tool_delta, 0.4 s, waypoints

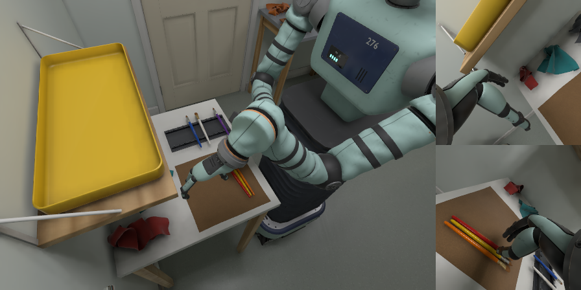R 81 649 398, 0 100 0, -91 0 -41, 22, tips 13 22 105, 18 56 106, 4 57 106. L -14 465 228, 0 100 0, 92 0 40, 81, tips 13 10 103, 18 -89 104, 3 -90 105. Base. Camera 709, 2 80 59, 100 -3 0

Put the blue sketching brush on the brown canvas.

R355545484500500500501t500500500i500500500m500500500 L501500500500500500500 B500500500
